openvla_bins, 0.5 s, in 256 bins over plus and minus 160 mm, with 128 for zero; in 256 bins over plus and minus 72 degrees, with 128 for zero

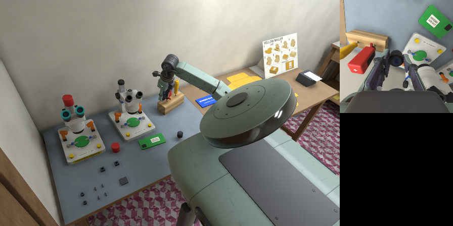R -39 -98 1271, -17 56 81, -56 63 -54, 32. Base. Camera 1036, 6 -72 -69

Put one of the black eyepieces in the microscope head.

100 116 78 139 121 129 0 128 128 128
